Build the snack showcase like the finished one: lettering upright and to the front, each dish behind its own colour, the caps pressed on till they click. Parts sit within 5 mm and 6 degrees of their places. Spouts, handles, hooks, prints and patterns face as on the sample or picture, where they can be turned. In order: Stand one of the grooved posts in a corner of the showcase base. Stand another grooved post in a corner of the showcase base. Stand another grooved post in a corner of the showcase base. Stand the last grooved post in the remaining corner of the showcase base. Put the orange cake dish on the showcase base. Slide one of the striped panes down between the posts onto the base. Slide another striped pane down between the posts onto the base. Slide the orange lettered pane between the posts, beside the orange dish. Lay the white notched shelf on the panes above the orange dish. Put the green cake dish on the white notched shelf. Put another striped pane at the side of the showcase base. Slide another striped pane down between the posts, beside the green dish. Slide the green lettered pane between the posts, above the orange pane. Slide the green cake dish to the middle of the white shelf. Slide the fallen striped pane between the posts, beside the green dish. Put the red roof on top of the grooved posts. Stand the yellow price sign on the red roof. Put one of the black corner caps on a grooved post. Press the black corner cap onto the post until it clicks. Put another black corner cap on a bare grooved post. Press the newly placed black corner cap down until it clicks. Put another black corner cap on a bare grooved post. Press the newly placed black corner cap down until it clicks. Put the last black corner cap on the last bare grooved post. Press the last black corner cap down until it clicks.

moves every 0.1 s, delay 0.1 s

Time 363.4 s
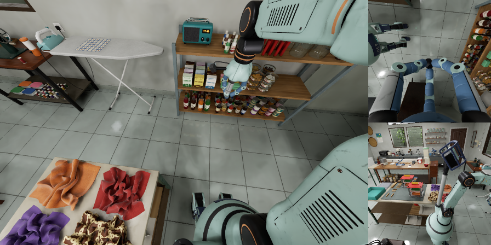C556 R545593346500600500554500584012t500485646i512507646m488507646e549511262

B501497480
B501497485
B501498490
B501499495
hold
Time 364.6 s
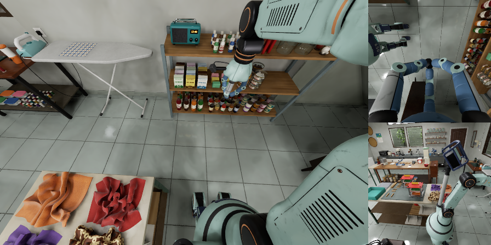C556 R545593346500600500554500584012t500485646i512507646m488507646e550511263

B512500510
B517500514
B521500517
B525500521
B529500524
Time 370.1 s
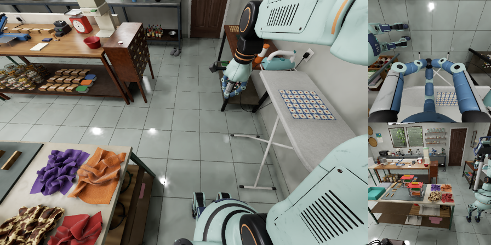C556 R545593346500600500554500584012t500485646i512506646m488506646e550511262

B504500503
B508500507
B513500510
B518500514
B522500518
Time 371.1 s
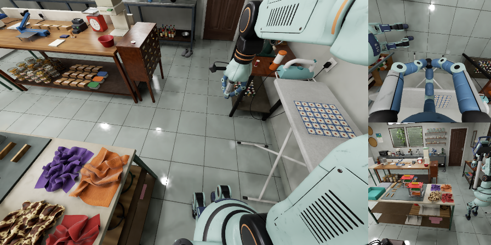C556 R545593346500600500554500584012t500485646i512506646m488506646e550511265

B546501537
B550501540
B552502543
B555502545
B559502548
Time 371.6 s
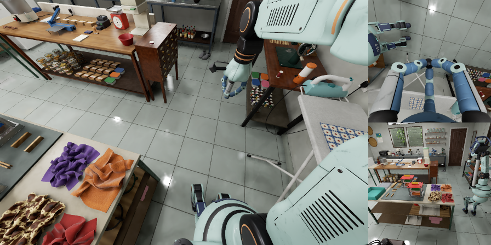C556 R545593346500600500554500584012t500485646i512506646m488506646e549511265

B562502549
B564502551
Rt499506498i495497498m507496497 B566503553
B568503555
B570503557
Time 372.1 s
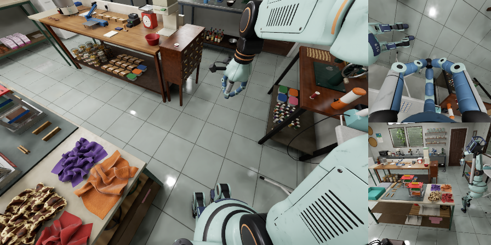C556 R545593346500600500554500584012t500485646i512506646m488507646e549511267

B571503557
B572504558
B574504559
B573503559
B575503560
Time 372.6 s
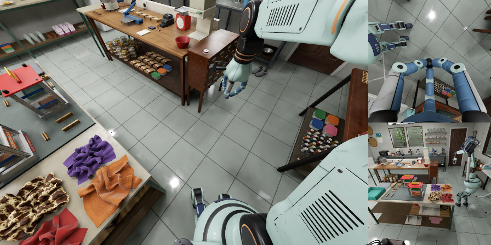C556 R545593346500600500554500584012t500486646i513506646m489507646e549511266

B576504561
B575504561
B575504561
B575503560
B573503558
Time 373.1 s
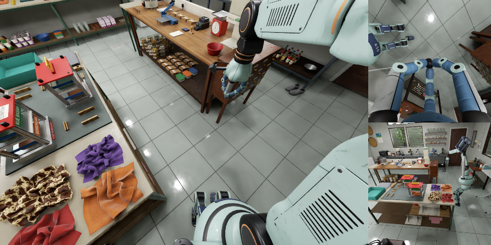C556 R545593346500600500554500584012t500486646i513506646m489507646e549511266

B571503557
B568503555
B568503555
B567503554
Ri494497496m505495496 B564503552
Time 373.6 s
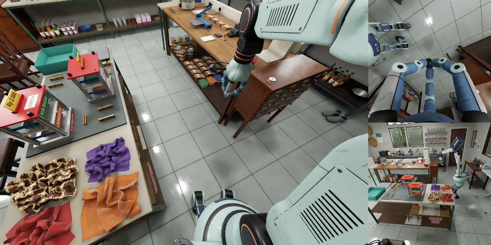C556 R545593346500600500554500584012t500486646i513506646m489507646e549511266

B561502549
B559502547
B556502545
B554502543
B550501540
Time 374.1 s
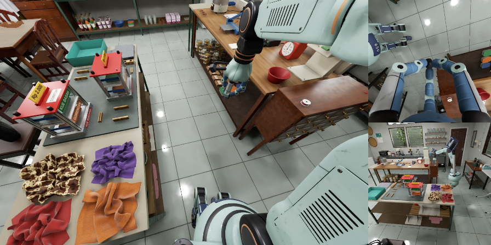C556 R545593346500600500554500584012t500485646i512507645m488507646e549511265

B545501537
B542501534
B539501532
B535501528
B530501524
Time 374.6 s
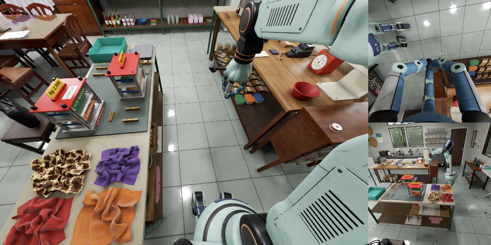C556 R545593346500600500554500584012t500485646i512507645m488507646e549511264

B526500521
B522500518
B517500514
B513500510
Rt499506497i496496498 B509500507
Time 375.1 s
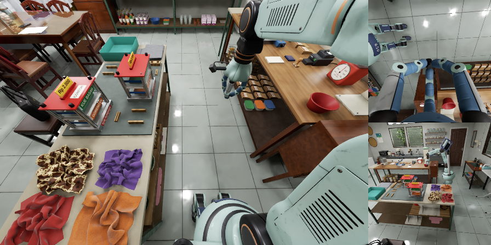C556 R545593346500600500554500584012t500485646i512507645m488507646e550511262

hold
hold
hold
hold
hold
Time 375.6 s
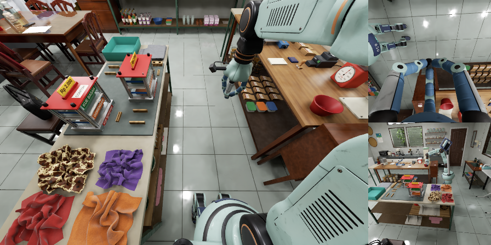C556 R545593346500600500554500584012t500486646i512506646m488506645e550511263

hold
B501500503
B505499510
B510498520
B516497530
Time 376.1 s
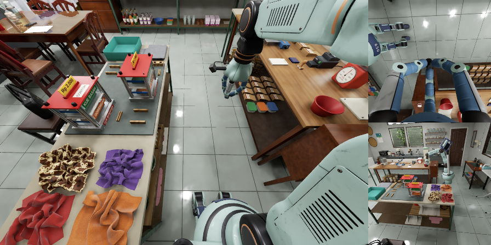C556 R545593346500600500554500584012t500486646i512506646m488506645e550511264

B520496539
B524496547
B528496554
B531495560
Rt499506497i494497497m506497497 B534495567
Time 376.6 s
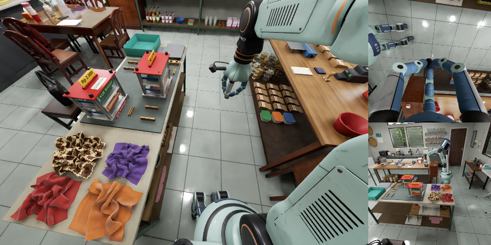C556 R545593346500600500554500584012t500486646i512506646m488506645e550511264

B537495573
B539494576
B541494579
B541494580
B542495582
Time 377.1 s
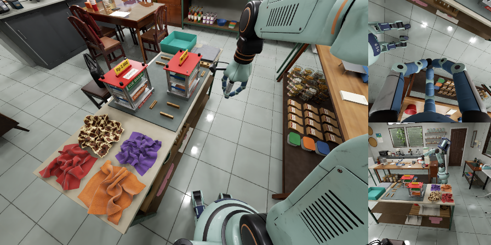C556 R545593346500600500554500584012t500486645i512507646m489507645e549511265

B541495580
B539495576
B538495575
B536495571
B533495564
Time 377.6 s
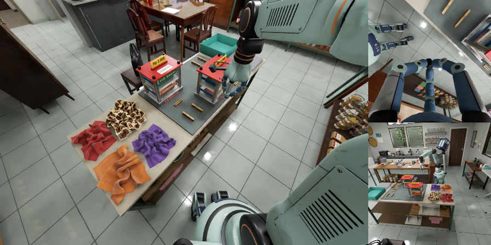C556 R545593346500600500554500584012t500486645i512507646m489507645e549511264

B529495558
B526495552
Rt499505497i494496497 B522496543
Rt499505497m505496497 B518497535
B513498526
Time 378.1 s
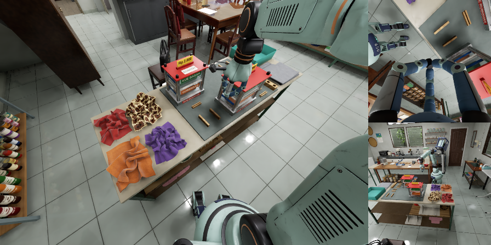C556 R545593346500600500554500584012t500486645i512507646m489507645e549511262

B509498518
B504499508
hold
hold
hold
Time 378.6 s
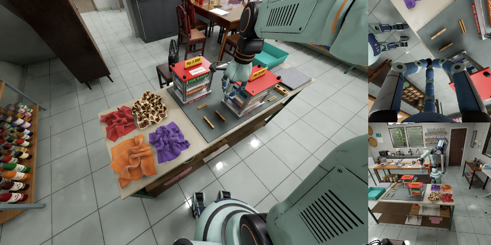C556 R545593346500600500554500584012t500486645i512507646m488507645e550511262

hold
R506501504501500499500
R513501507502500498500
R521501512504501498500
R529502517506501497500
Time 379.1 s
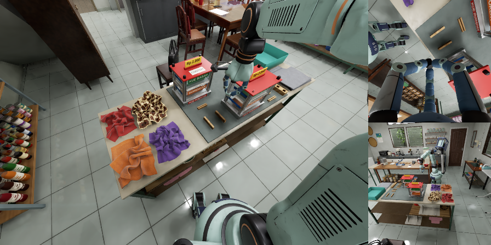C556 R549593348502600502554497584012t500486645i512507646m488507645e550511263

R537503521508501495500
R541503524509501494500
R543503525509501494500
R544503525509501494500
R544504525508501494500
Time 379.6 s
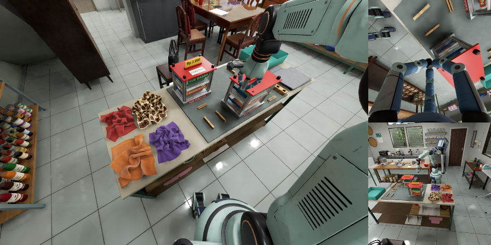C556 R570595361510598517555480581012t500486645i512507646m488507645e554513268

R542506525507500495500
R537508522507500495500
R529510517508501495500
R520511511507501496500
R511510506505501496500
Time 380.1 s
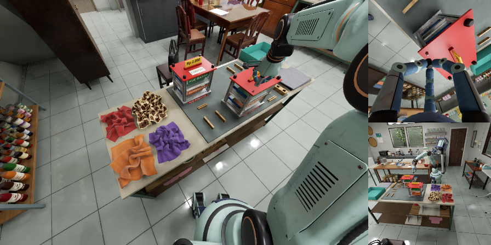C556 R589599373519594529554465577012t500486645i512507646m488507645e559517274

R505508503504500497500
R501506501503500498500
R501504500
R500503500
hold
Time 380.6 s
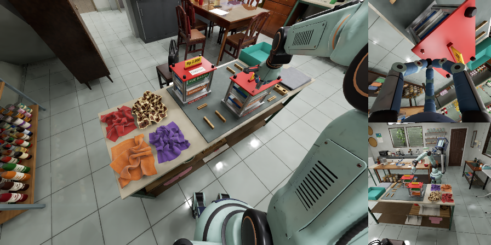C556 R592602374522591534553459575012t500486645i512507646m488507645e559517274

hold
hold
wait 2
R498505499
R497510499
R496512499t499505498i493495496m505496498
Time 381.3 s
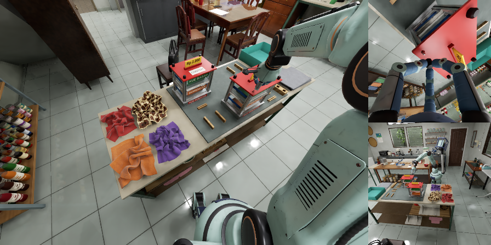C556 R591605374522591534552459575012t500486645i512507646m488507645e558517274

R497512499
R498511499
R500509500
R500509500
R500508500
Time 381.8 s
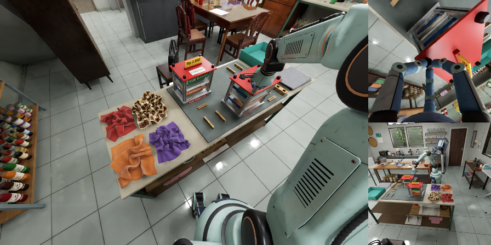C556 R590611374522591534552459575012t500486645i512507645m488507646e559518276

R500504500
hold
hold
Rt500502499i497498498m503498498
Rt500499500i499500500m500499500
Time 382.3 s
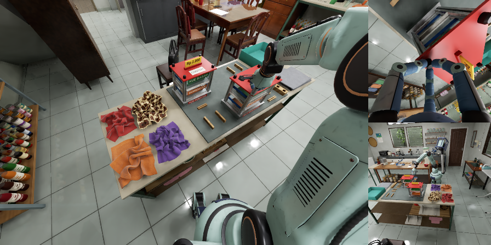C556 R590611374522591534552459575012t500486645i512507646m488507646e559518276

Rt500498500i502501500m498501500
R500501500t500496500i503502500m496502500
Rt500491500i508504500m491505500
Rt500492501i509505501m490505501
Ri507504501m493504501
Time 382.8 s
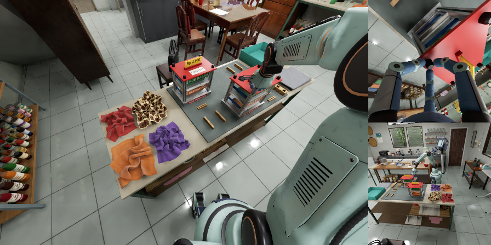C556 R590611374522591534552459575030t500479645i520511646m480512646e559518276

Rt500495502i503502501m497501501
Rt500495502
Rt500495502
Rt500494502
Rt500494502
Rt500493502
R501499500497500502500t500502502i495497500m505497500
R501495501491500506500t500503501
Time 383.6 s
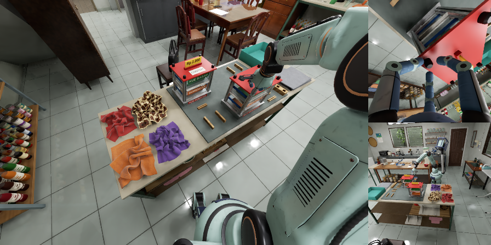C556 R590611374522592534553460575033t500476646i522512647m478512647e559518277

R501492502486500509500t500505500i495497500m506497500
R501490504484500510500t500507499i495497499m506497499
R502492504484500511500t500506500i495497500m506497500
R503496504485500511500t500505500i495497500m505497500
R502499503488499508500t500505500i496498500m505497500
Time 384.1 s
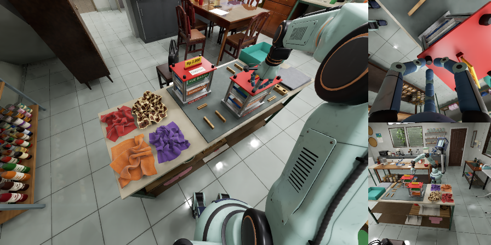C556 R591607374505600508557490581016t500484647i514508647m486508647e565529290

R501502501t500506500i495497500m505497500
Rt500505500i495497500m505497500
R500501499t500505500i495497500m505497500
R500501500t500505500i495497500m505497500
Rt500502500i498499499m503499499
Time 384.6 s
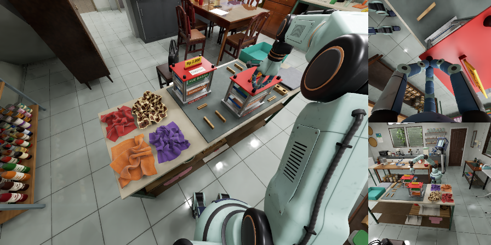C556 R591607375500600500557500582001t500492647i508504647m493504648e567532293

Rt500514493i483490489m518490488
Rt500510495i487493493m513492492
Rt500505498i494497498m506496497
Ri495497497m506496497
R500501500
R499503500499500501500m507496496
R499506500
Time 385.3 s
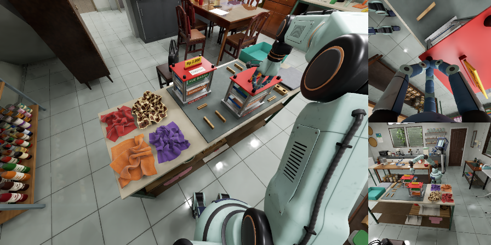C556 R591608375500600500557500582000t500493647i507504647m494504648e567532293

R500508500t500504497
R500512500t500507496i491495495m510494494
R500516500
R500519500
R500520500
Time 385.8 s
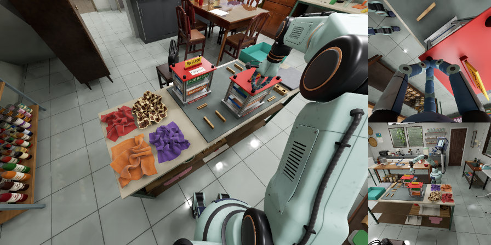C556 R591609375500600501557499582000t500493647i508504647m494504647e567532294

R500522501m510494495
hold
hold
R500524501
hold
R500525501
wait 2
R500517501t500504498i493496496m507495496
R500509501t500492500i504503499m495502499
R500496501t500479501i516510500m482510500
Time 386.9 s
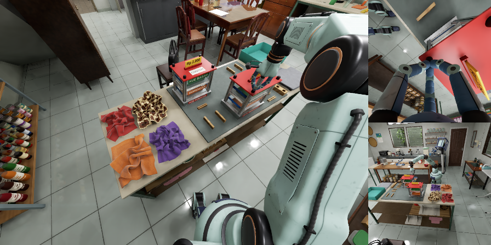C556 R591608375500600500557500582000t500492646i508504646m493504647e567532294

R499480499t500475500i521513500m478512500
R497465490t500480500m481511500
R494461479t500491499m490506500
R492464468t500497500i504502500
R490469462500500500500
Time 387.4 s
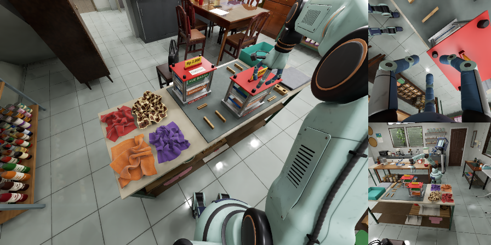C556 R589593366500600500557500582050t500467646i528516646m472516647e564524284

R488472458
R488475458
R490478461
R491482466
R493488476
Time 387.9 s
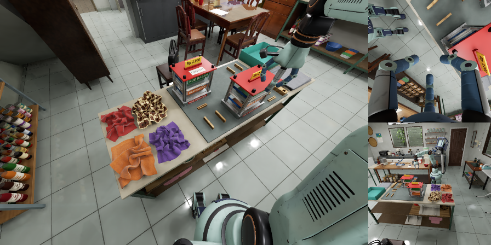C556 R582579344500600501557500582050t500467647i529516646m472517647e557511263

R496493485
R498497494
hold
R500501500
hold
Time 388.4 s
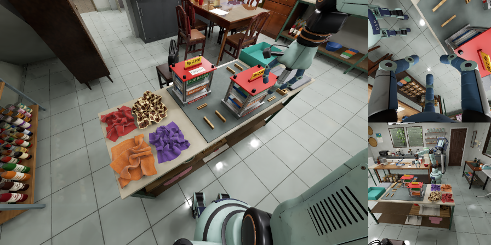C556 R581578341500600500557500582050t500467647i529516646m472517647e556510259

hold
hold
hold
hold
hold
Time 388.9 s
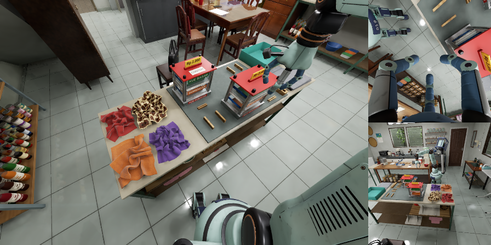C556 R582578341500600500557500582050t500467647i529516646m472517647e556510259

hold
hold
hold
hold
hold
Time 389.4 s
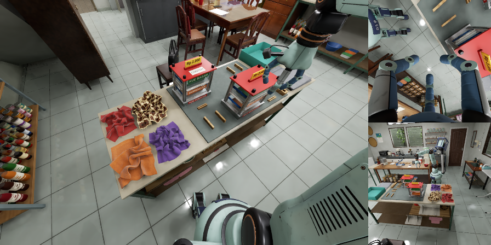C556 R582578341500600500557500582050t500467647i529516646m472517647e556510259

done
